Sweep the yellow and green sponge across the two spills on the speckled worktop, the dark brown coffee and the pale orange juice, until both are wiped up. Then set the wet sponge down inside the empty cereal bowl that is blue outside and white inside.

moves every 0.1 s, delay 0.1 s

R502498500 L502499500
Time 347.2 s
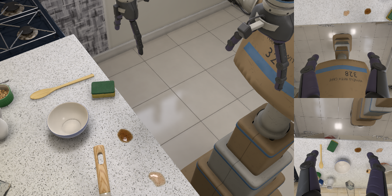C551 R484643429500600500555500416126t500426646i500574647e525566466 L559606361500600500445500584126t500575646i500426647e624547342

R501499500
R497502502498503502500
R490507505496506504500
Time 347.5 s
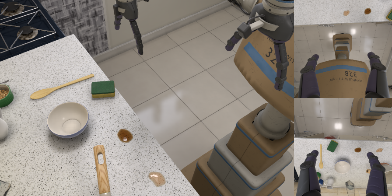C551 R484643429500600500555500416126t500426646i500574647e525566466 L559606361500600500445500584126t500575646i500426647e624547342

R482512509493511506500e499510519
R474517512490515508500e500513526
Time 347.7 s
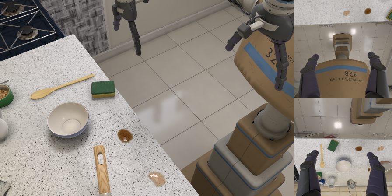C551 R481645430497600496550498413126t500426646i500574647e524568471 L559606361500600500445500584126t500575646i500426647e624547342

R470521513486520511500e501520534
R466527512481525512500e502528542
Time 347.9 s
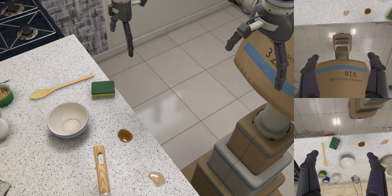C551 R476648432493599491543495410126t500426646i500574647e524569473 L559606361500600500445500584126t500575646i500426647e624547342

R465530510475531512500e504536545
R466530506470535511500e507543547
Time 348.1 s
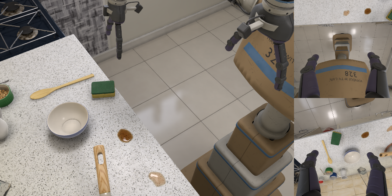C551 R469654435483597481527487405126t500426646i500574647e524575481 L559606361500600500445500584126t500575646i500426647e624547342

R469531503464540509500e510552547
R473529499458545506500e513559543
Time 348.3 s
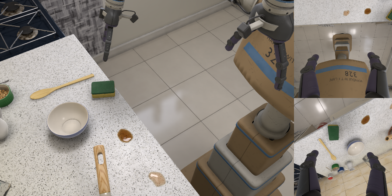C551 R461660436470590469506469405126t500426646i500574647e526583490 L559606361500600500445500584126t500575646i500426647e624547342

R479526497453548502500e517565538
R486522496450549499500e519569530
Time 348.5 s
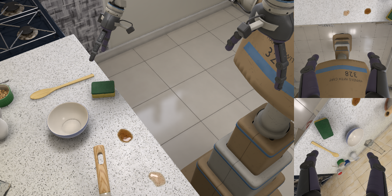C551 R455667435455578456480444420126t500425646i500574647e528594499 L559606361500600500445500584126t500575646i500426647e624547342

R493520497447550495500e522572522
R500520500444550491500e523573513
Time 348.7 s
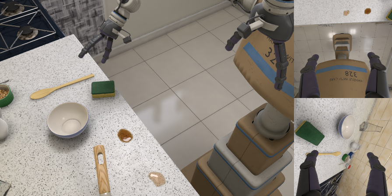C551 R450671435440563450457422453126t500425646i500574647e531607505 L559606361500600500445500584126t500575646i500426647e624547342

R506520503444549489500e523571504
R510523507447548487500e522568495 L502499499
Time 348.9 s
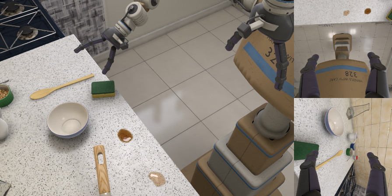C551 R449675435426548453444417503126t500425646i500574647e536621508 L559606361500600500445500584126t500575646i500426647e624547342

R514527508452545486500e519561488
R518529505457541485500e516554483
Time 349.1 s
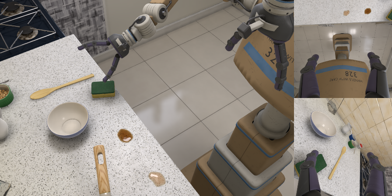C551 R451680436416540463446433551126t500425646i500574647e540634508 L559606361500600500445500584126t500575646i500426647e624547342

R522530501463535485500e513546481
R523527496469529487500e510537481
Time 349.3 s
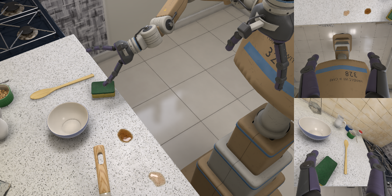C551 R454686438412540476460460582126t500425646i500574647e543644505 L559606361500600500445500584126t500575646i500426647e624547342

R521521494477522489500e507527483
R517515494484515492500e505519487
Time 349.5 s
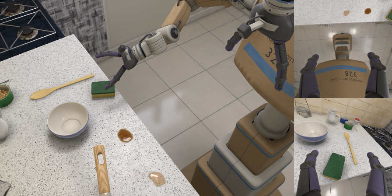C551 R458693438412545485476484596126t500425646i500574647e546652501 L559606361500600500445500584126t500575646i500426647e623547342

R511508496491508496500e503510492
hold
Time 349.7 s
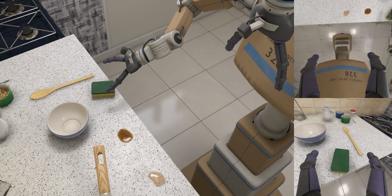C551 R462696437414549490486497599126t500425646i500574647e547656498 L559606361500600500445500584126t500575646i500426647e623547342

R502498500500501500500
R501498500
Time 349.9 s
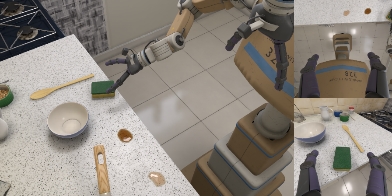C551 R462697436414550490489500599126t500425646i500574647e547657498 L559606361500600500445500584126t500575646i500426647e623547342

hold
R501500499t500508500i500492500
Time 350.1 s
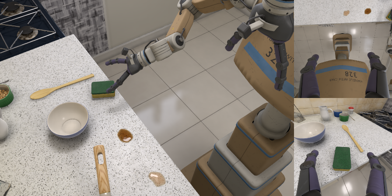C551 R462697437414550491489500599126t500425646i500574647e547657497 L559606361500600500445500584126t500575646i500426647e623547342

R498506498t500512500i500488500
R495514498t500511500i500489500
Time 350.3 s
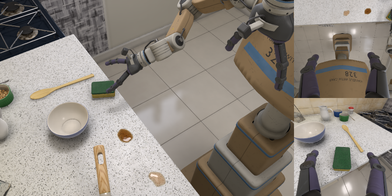C551 R462697436414550491489500599126t500427646i500572647e547657497 L559606361500600500445500584126t500575646i500426647e623547342

R491521498500501500500t500509499i500490499
R490523498t500507500i500489500
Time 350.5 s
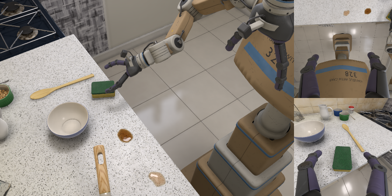C551 R460702436414550491490500599108t500437646i500562647e547661494 L559606361500600500445500584126t500575646i500426647e623547342

R492524497t500505500i500496500
R495521498t500505500i500495500
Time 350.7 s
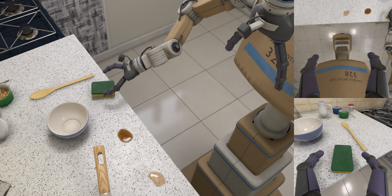C551 R458706436414550492490500600099t500441646i500557647e548662493 L559606361500600500445500584126t500575646i500426647e623547342

R497518499t500499501i500493501
R498513500t500495500i500499500e498503495
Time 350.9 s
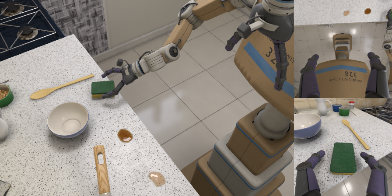C551 R456712435414550492490500600093t500445646i500554647e548665489 L559606361500600500445500584126t500575646i500426647e623547342

R500507500t500502500i500499500
Rt500503500i500498500
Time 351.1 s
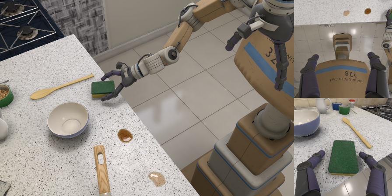C551 R456715435414550492490500600094t500441647i500551647e548665489 L559606361500600500445500584126t500575646i500426647e623547342

Rt500514500i500481499
Rt500502500i500498500
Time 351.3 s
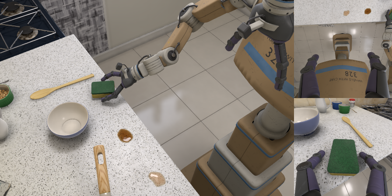C551 R456715435414550492490500600089t500445647i500550647e548665489 L559606361500600500445500584126t500575646i500426647e623547342

Rt500500499i500505499
hold
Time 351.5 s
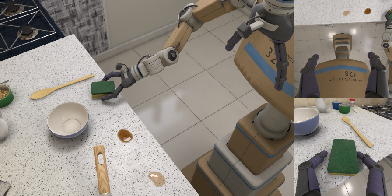C551 R456715435414550492490500600074t500451647i500541647e548665489 L559606361500600500445500584126t500575646i500426647e623547342

R502497500
R502496500i500502500
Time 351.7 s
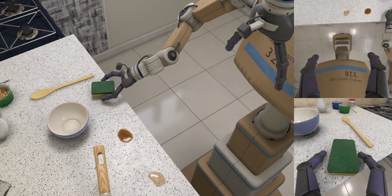C551 R456715435414550492490500600087t500447646i500551646e548665489 L559606361500600500445500584126t500575646i500426647e623547342

hold
R502497499
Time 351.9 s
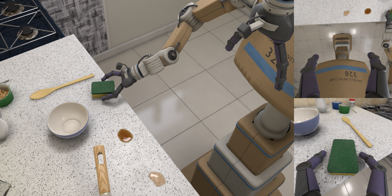C551 R456714435414550492490500600088t500447646i500552646e548665489 L559606361500600500445500584126t500575646i500426647e623547342

hold
hold
